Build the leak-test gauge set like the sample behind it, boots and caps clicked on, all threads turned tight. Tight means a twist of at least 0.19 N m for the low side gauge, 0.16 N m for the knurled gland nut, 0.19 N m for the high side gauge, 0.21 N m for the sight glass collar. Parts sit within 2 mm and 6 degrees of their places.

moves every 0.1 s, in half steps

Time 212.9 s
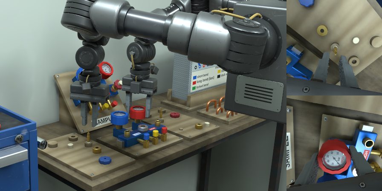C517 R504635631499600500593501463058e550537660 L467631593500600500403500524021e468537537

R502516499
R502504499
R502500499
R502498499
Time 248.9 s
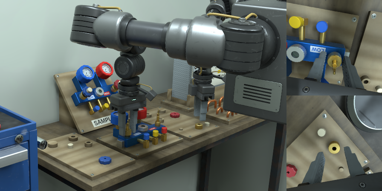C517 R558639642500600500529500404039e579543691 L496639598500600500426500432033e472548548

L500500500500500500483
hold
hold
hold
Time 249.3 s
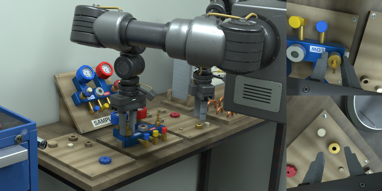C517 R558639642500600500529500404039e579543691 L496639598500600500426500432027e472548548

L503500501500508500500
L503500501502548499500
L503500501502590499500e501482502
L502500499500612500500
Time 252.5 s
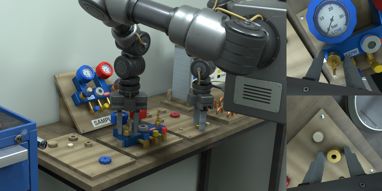C517 R558648642500600500529500404039e579551691 L496639599500600500599500515038e478529555

R500500500500500500476
hold
hold
hold
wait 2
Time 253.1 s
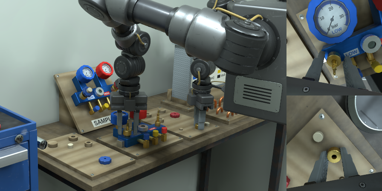C517 R558648642500600500529500404026e579551691 L496639599500600500599500515038e478529555

R500492500 L500492500
R500482500500494500500 L500482500500498500500
R493472497500460500500e496472498 L500466500500488500500
R486466493500422500500e486464490 L501456497500470500500
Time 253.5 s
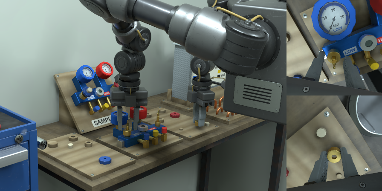C517 R557644642500600500546500411026e579548691 L496634599500600500598500520038e478527554

R473462487500396500500e478458483 L496446490500442500500
R461462480500390500500 L493442481500418500503
R454464477500386500500 L486452466500406500500
R452466476500386500500 L480468454500404500504
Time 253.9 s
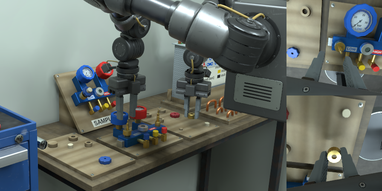C517 R549637638500600500595500470026e573540687 L494624594500600500571500570042e476521547

R452470476500386500500e469468470 L473488443500402500500
R452472476500388500500e468468466 L474504441500402500500
R450472477500386500500e471468466 L476518440500402500500e473520443
R449472476498386501500e472470468 L475526442500404500504e477522449
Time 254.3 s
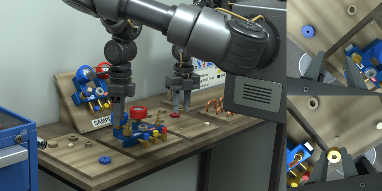C517 R539631633500600500587499548026e567534680 L489625582500600501509499600046e470523534

R449476476498386501500e472474468 L476532444499404498500
R450478477500386500500e472474463 L478534447499404498500
R449478476501386502500e471472459 L478536450500404500500
R449480476501386502500e473472458 L479540452498404501500
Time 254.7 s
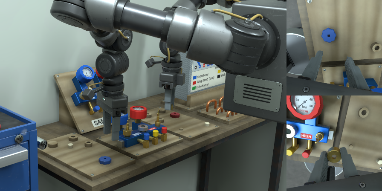C517 R529626628500600500525500597026e561528672 L484633571500600500444500583046e466530523

R454484477498386501500e477474460 L482536457498404501500
R463490483500390500500 L487532468500406500500
R474496488500406500500 L492524479500420500500
R484500494500430500500 L495516489500440500500
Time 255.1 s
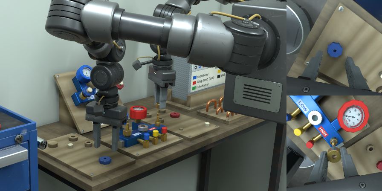C517 R521625625500600500455500589026e556524665 L481639565500600500407500536046e463537516

R493502497498460501500 L500508496500466500500
L500502500
R501500502500498500500
R500500500
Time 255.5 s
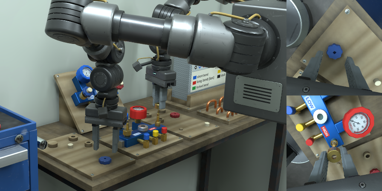C517 R521625625500600500445500584026e556524664 L481639564500600500404500526046e463538515

hold
hold
R500506500
R500512500
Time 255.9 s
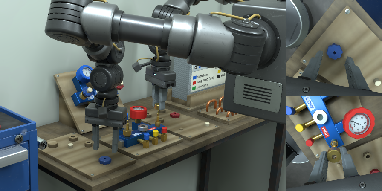C517 R521626624500600500445500584026e556524664 L481639564500600500404500526046e463538516

R500514500
R500514500
R502518499
R502526499
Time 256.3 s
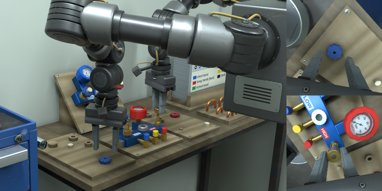C517 R521629624500600500445500584026e555527664 L481639564500600500404500527046e463538516

R500534500
R500538500
R500536500
R500528500
